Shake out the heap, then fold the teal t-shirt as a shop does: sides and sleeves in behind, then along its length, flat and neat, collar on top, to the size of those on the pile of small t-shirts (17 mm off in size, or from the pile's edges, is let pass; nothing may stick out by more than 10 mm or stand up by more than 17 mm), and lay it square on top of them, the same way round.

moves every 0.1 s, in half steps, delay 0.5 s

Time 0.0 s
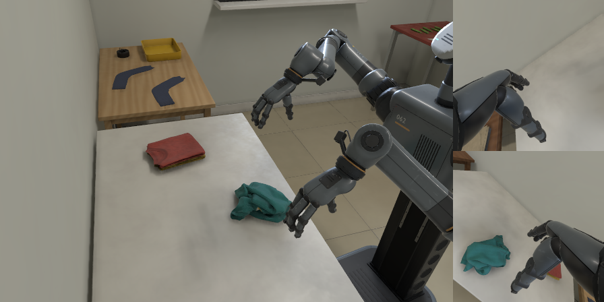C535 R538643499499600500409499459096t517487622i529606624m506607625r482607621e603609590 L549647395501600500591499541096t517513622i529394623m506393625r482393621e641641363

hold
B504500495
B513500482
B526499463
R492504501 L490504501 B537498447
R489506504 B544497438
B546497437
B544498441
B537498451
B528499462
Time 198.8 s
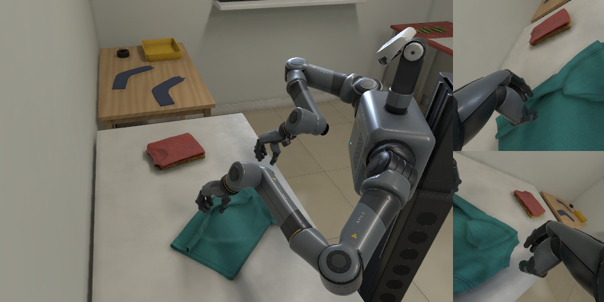C535 R535688506500600500420500559030t517524623i526570625m506570625r485570621e568635581 L491704458500600500586500450027t517475623i526431624m506432625r485431621e563665372

hold
L500500500
L499504504
L499508509
L499512511
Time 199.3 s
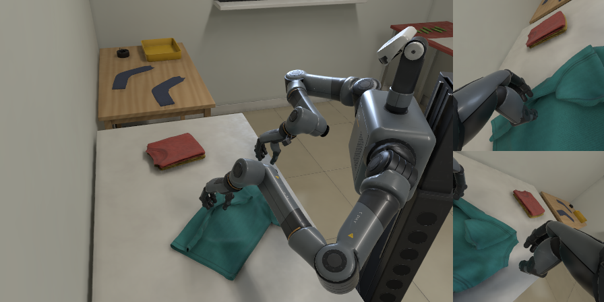C535 R536688507500600500420500559030t517524623i526570625m506570625r485570621e570648582 L494704463500600500586500450027t517475623i526431624m506432625r485431621e562667374

R501500502 L500518513
R500500500 L501522508
R502498499 L503526503
L507528496
R500500500 L509526489
L504516482
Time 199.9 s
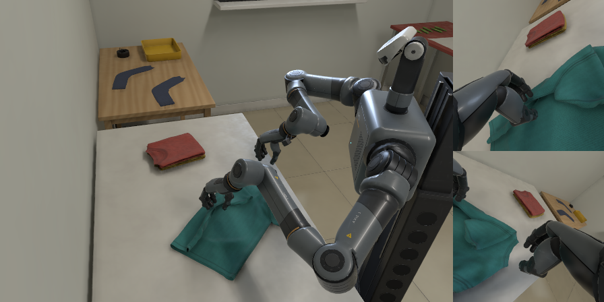C535 R536688507500600500420500559030t517524623i526570625m506570625r485570621e570648582 L494706464500600500586500450027t517475623i526431624m506432625r485431621e562668375

L499508477
L491502473
L486500471
L486500471
L488500470
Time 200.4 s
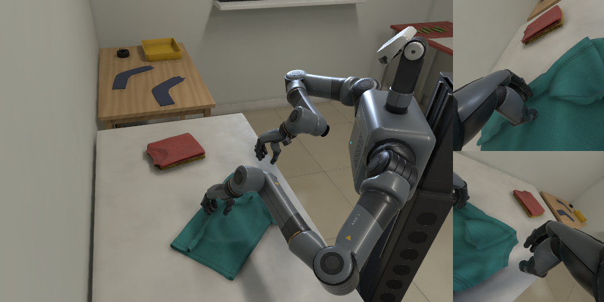C535 R536688507500600500420500559030t517524623i526570625m506570625r485570621e570648582 L495713464500600500586500450027t517475623i526431624m506432625r485431621e564671375

L489500472
L489500472
L489500474
L489500472
L487498473
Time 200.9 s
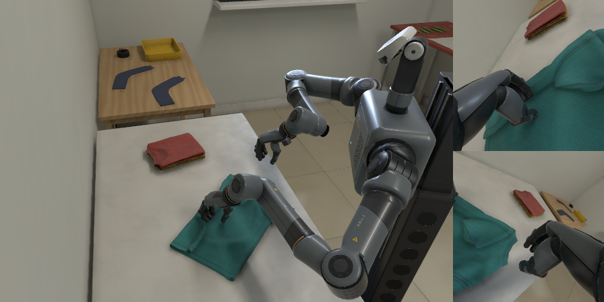C535 R536688507500600500420500559030t517524623i526570625m506570625r485570621e570648582 L493714457500600500586500450027t517475623i526431624m506432625r485431621e567669371

L487500473
L490500476
L491500480
L492500484
L494500489
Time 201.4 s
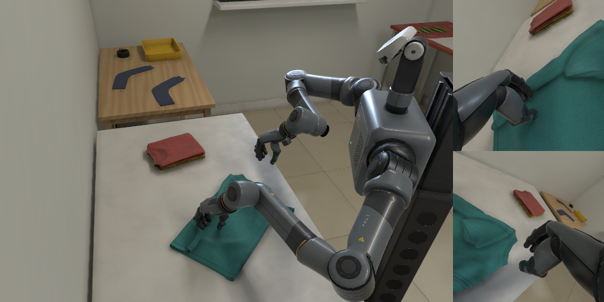C535 R536688507500600500420500559030t517524623i526570625m506570625r485570621e570648582 L489714449500600500586500450027t517475623i526431624m506432625r485431621e569665368

hold
hold
hold
L502494499
L504488499
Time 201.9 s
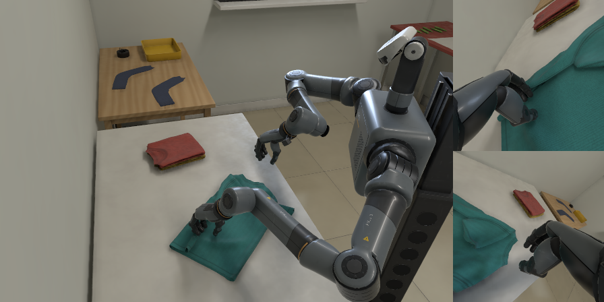C535 R536688507500600500420500559030t517524623i526570625m506570625r485570621e570648582 L487714443500600500586500450027t517475623i526431624m506432625r485431621e570663366

L506482498
L504476499
L498468501
L491468505
L486480509
L482492510
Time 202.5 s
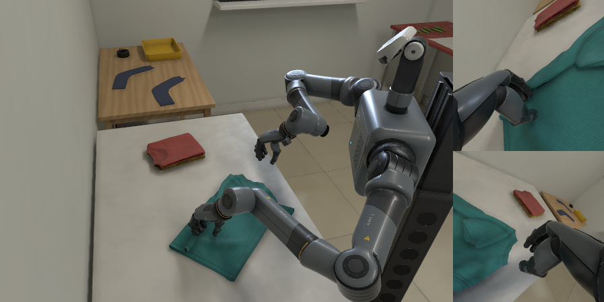C535 R536688507500600500420500559030t517524623i526570625m506570625r485570621e570648582 L486713442500600500586500450027t517475623i526431624m506432625r485431621e571662365

L484500509
L486500509
hold
hold
hold
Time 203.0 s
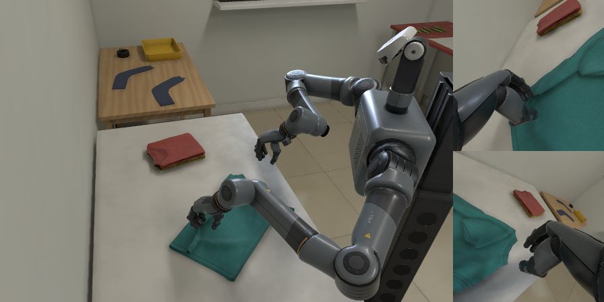C535 R536688507500600500420500559030t517524623i526570625m506570625r485570621e570648582 L485706443500600500586500450027t517475623i526431624m506432625r485431621e569659366

L500502500
L500506500
L502512499
L504516501
L506518500
L508518499
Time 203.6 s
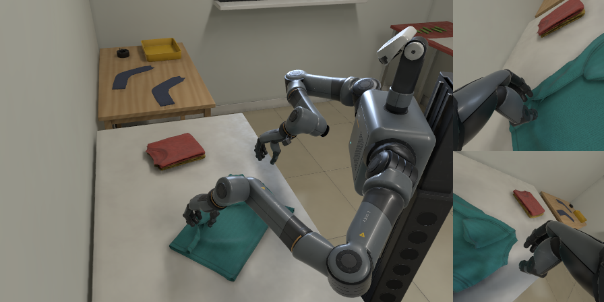C535 R536688507500600500420500559030t517524623i526570625m506570625r485570621e570648582 L482706445500600500586500450027t517475623i526431624m506432625r485431621e566661368

L509520497
L509518495
L507516496
L507514496
L506512498
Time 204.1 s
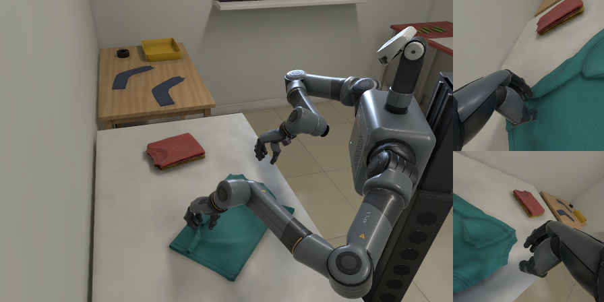C535 R536688507500600500420500559030t517524623i526570625m506570625r485570621e570648582 L483709445500600500586500450027t517475623i526431624m506432625r485431621e567662368

L502508499
hold
hold
hold
hold
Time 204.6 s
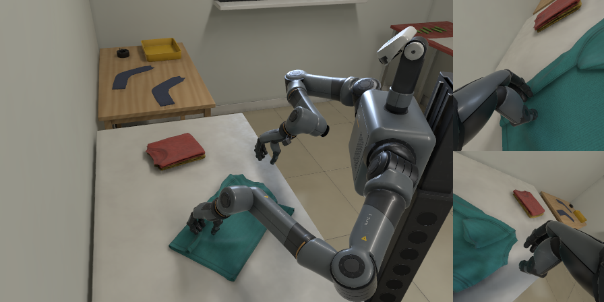C535 R536688507500600500420500559030t517524623i526570625m506570625r485570621e570648582 L485714444500600500586500450027t517475623i526431624m506432625r485431621e569663367

L502502499i500500501m500500499
L502504499
hold
L500502500
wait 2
Lm500500501
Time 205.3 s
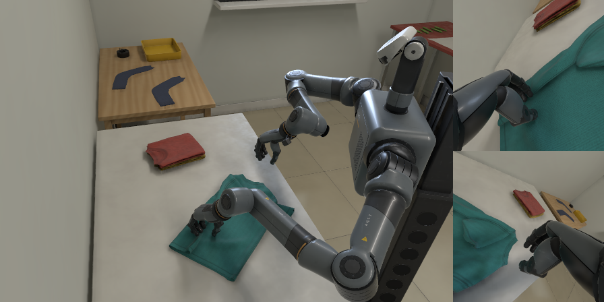C535 R536688507500600500420500559030t517524623i526570625m506570625r485570621e570648582 L486715444500600500586500450028t517475623i526431625m506432624r485431621e570664367

hold
hold
hold
Li500500499
hold
hold
Lm500499500
hold
hold
hold
Li500500501
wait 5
L500496500e497492497
L500490500m500500501
L499482498
L497476499m500501500
L496478495
L492480488
L489484480
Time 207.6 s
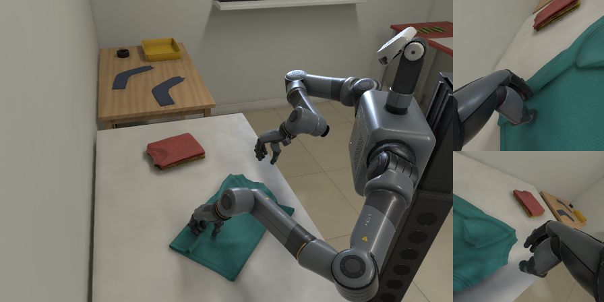C535 R536688507500600500420500559030t517524623i526570625m506570625r485570621e570648582 L486715443500600500586500450028t517475623i525432625m506431625r485431621e570663367

L485488473
L484492470
L482496470
L482500470
L482502470
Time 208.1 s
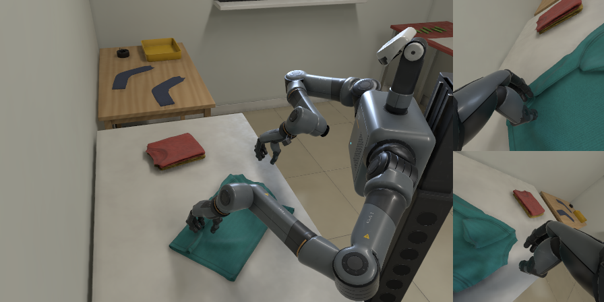C535 R536688507500600500420500559030t517524623i526570625m506570625r485570621e570648582 L485710442500600500586500450027t517475623i525431625m506432625r485431621e569660366

L484506472
L489510474
L497516480
L506518485
L508520491
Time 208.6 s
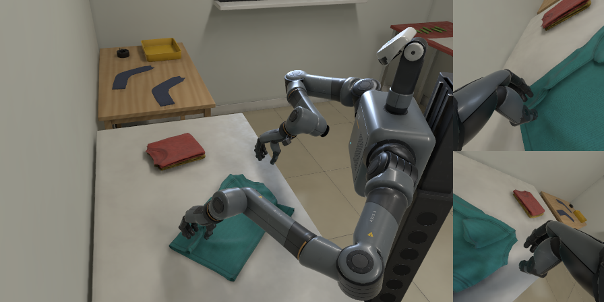C535 R536688507500600500420500559030t517524623i526570625m506570625r485570621e570648582 L480708433500600500586500450027t517475623i525431625m506432625r485431621e570657364

L506522494
L505518496
L504512499
L503508501
hold
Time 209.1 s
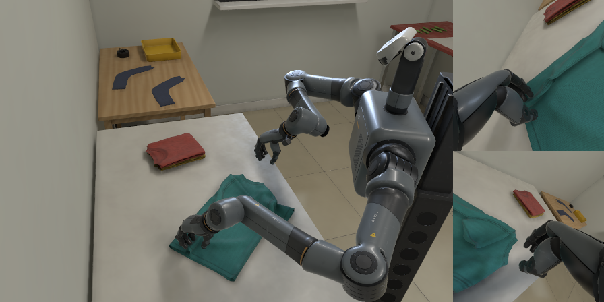C535 R536688507500600500420500559030t517524623i526570625m506570625r485570621e570648582 L478712428500600500586500450027t517475623i525431625m506432625r485431621e572656363

hold
Li500500499m500499500
hold
L500496500
L500488500
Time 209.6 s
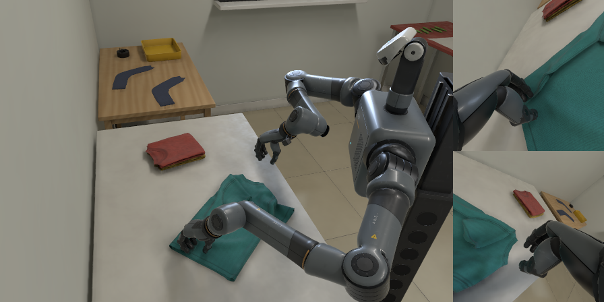C535 R536688507500600500420500559030t517524623i526570625m506570625r485570621e570648582 L479715427500600500586500450027t517475623i525431625m506432625r485431621e573658363

L502478499
L504468499
L508460493
L515454487
L523456482
L528460476
L530468475e530434482
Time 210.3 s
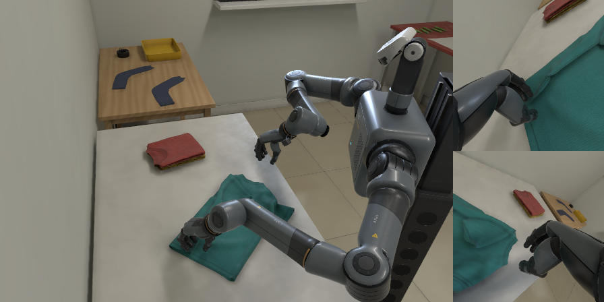C535 R536688507500600500420500559030t517524623i526570625m506570625r485570621e570648582 L480712427500600500586500450028t517475623i525431624m506431625r485431621e573656362

L530476477500500500500e530430488
L527484480e527440493
L520490485e518456498
L513496489
hold
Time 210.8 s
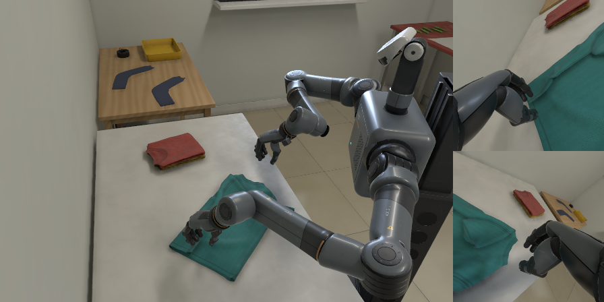C535 R536688507500600500420500559030t517524623i526570625m506570625r485570621e570648582 L484702423500600500586500450028t517475623i525431624m506431625r485431621e578645358

hold
hold
hold
B492500501
B476500501
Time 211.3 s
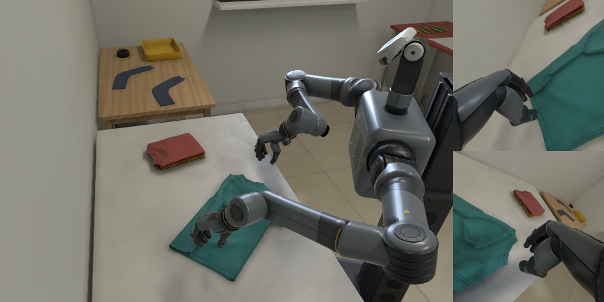C535 R536688507500600500420500559030t517524623i526570625m506570625r485570621e570648582 L491698418500600500586500450028t517475623i525431624m506431625r485431621e585631356

B462500500
B455500498
B457500498
B466500498
R492504503 B483500498
hold
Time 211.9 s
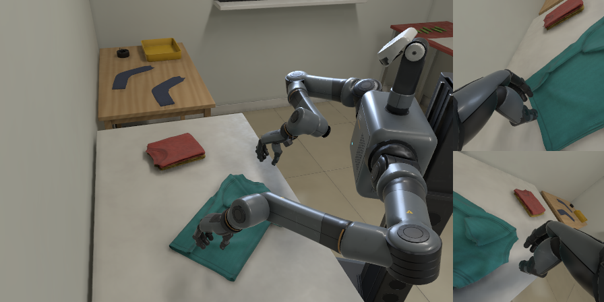C535 R538689506501600500419501559030t517524623i526570625m506570625r485570621e574648581 L494699417501600500587499450028t517475623i525431624m506431625r485431621e590630355

hold
hold
hold
hold
hold
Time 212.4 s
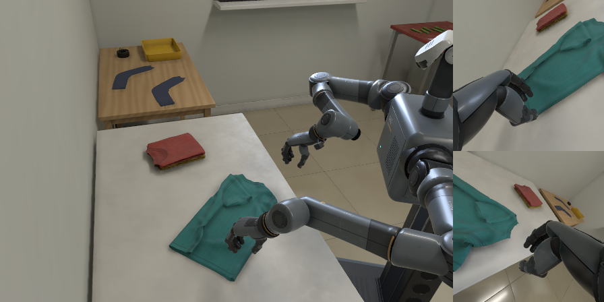C535 R560688503499600500419499559030t517524623i526570625m506570625r485570621e594648577 L515697413499600500587500450028t517475623i525431624m506431625r485431621e608630352

hold
hold
hold
R503500491t500501500i500499500m500499500r500499500
R502500480500498500500e484488484
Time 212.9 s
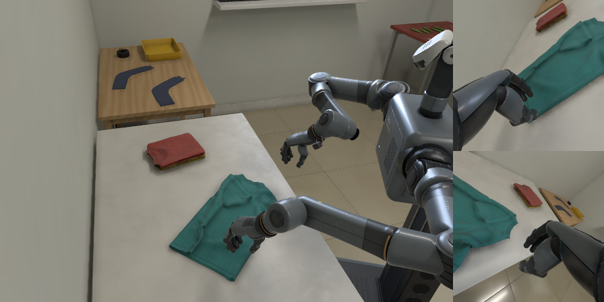C535 R559688503500600500420500559030t517524623i526570625m506570625r485570621e593648578 L514697414500600500586500450028t517475623i525431624m506431625r485431621e608630352

R502504468500496500500t500501500e477486474
R503506457500496500500e470478466
R502508449500496500500e464464455
R503512444500494500500e463458447
R500516443500494500500e465452446
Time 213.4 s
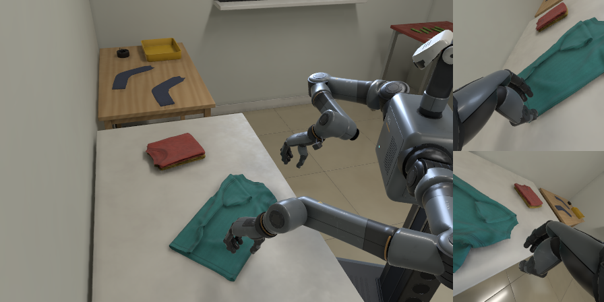C535 R559688502500600500419500559029t517524623i526569625m506570625r485570621e593648577 L514697413500600500587500450028t517475623i525431624m506431625r485431621e608630352

R499520446500494500500e470448447
R497522446500494500500e474450441
R494524445e477460442
R493530448498496501500e482486445
R493534454e485506454
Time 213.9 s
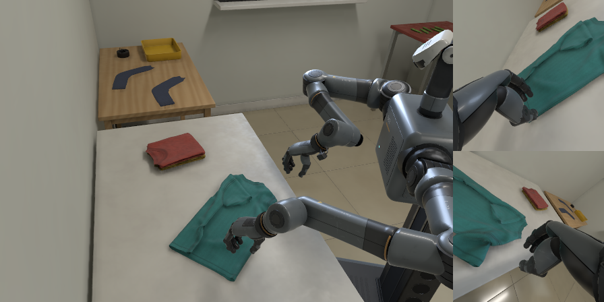C535 R559690490500600500417500556028t517525623i525569625m506569625r485569621e584641566 L514697413500600500587500450028t517475623i525431624m506431625r485431621e608630352

R493536466500496500500e489516466
R496538480
R497532491
R498522494
R499512498
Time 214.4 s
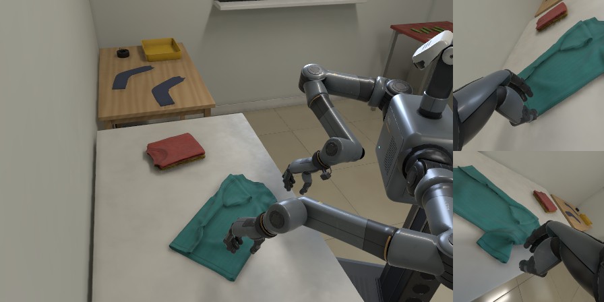C535 R558696476500600500415500552028t517525623i525569625m506569625r485569621e577630550 L514698413500600500587500450028t517475623i525431624m506431625r485431621e608630352

R500504500
hold
R500498500
hold
hold
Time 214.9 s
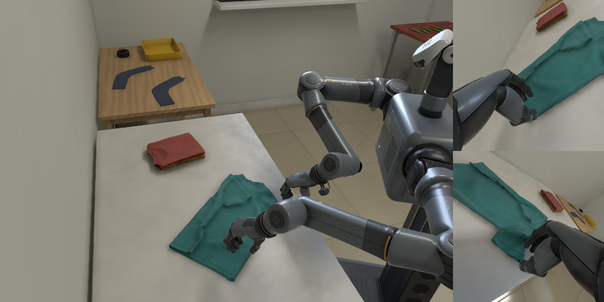C535 R557706469500600501414500551028t517525623i525569625m506569625r485569621e575635543 L514698413500600500587500450028t517475623i525431624m506431625r485431621e608630352

R500502500
R499506498501500502500
R501512497501500504500
R501516497502500506500
R499518498504500507500
R501520497504500507500
R501520497
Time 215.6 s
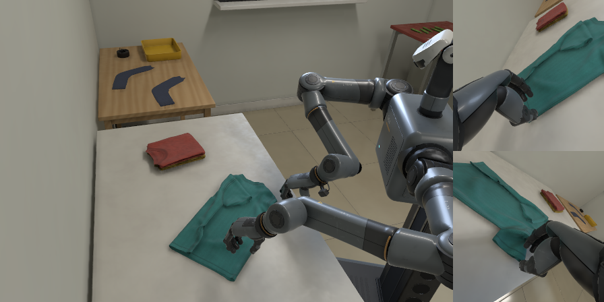C535 R557707469500600500414499550028t517525623i525569625m506569625r485569621e575635543 L514698413500600500587500450028t517475623i525431624m506431625r485431621e608630352

R502516499
R500512500
R498508501
R500504500
hold
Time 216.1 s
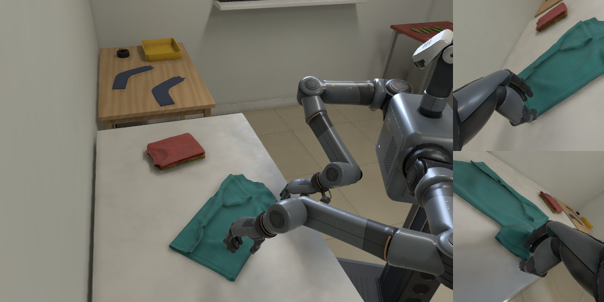C535 R557712468494600503414493550028t517525623i525569625m506569625r485569621e575637540 L514698413500600500587500450028t517475623i525431624m506431625r485431621e608630352

hold
R501502502
hold
hold
R500500500
hold
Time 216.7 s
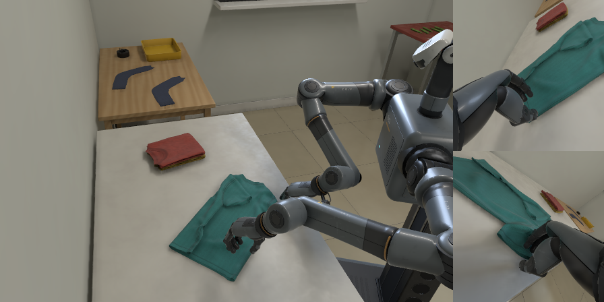C535 R557714468494600503414493550028t517525623i525569625m506569625r485569621e575639539 L514698413500600500587500450028t517475623i525431624m506431625r485431621e608630352

hold
R500502500
hold
R500502500
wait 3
Rt500504500i499493500m500495500r500495500
hold
Rt500505500i499493499m500494499r500495500
Rt500504500i499493499m500494500r500495500
Rt500504500i499494500m500495500r500495500
Rt500504500m500495500r500495500
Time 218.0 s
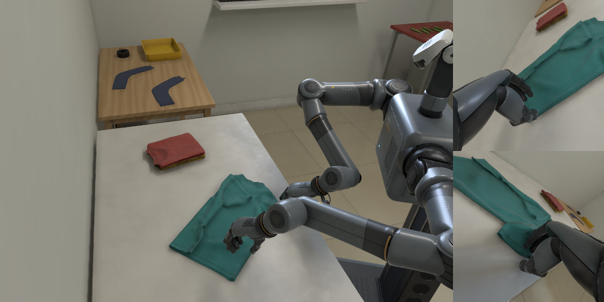C535 R557715468494600503414493550027t517525623i525569625m506569625r485569621e575639539 L514698413500600500587500450028t517475623i525431624m506431625r485431621e608630352

Rt500505500i500495500m500495500r500495500
Rt500505500i499493500m500495500r500495500
Rt500505500m500495500r500495500
Rt500505500i499493499m500495500r500495500
Rt500505500m500494500r500495500
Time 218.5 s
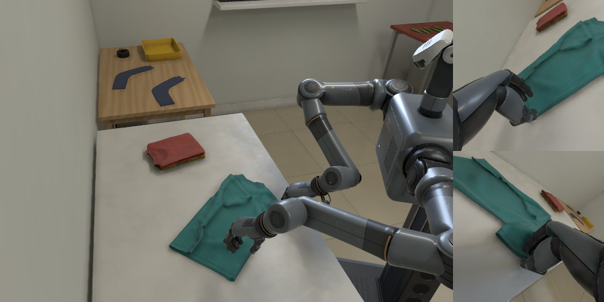C535 R557715468494600503414493550012t517530624i524558625m506560625r486560621e575639539 L514698413500600500587500450028t517475623i525431624m506431625r485431621e608630352

Rt500506500i500496499m500494500r500494500
Rt500504499i500498499m500497499
Rt501508497i500495498m500497498
Rt501514496i499492497m500495497
Rt502518495i499491497m500494498
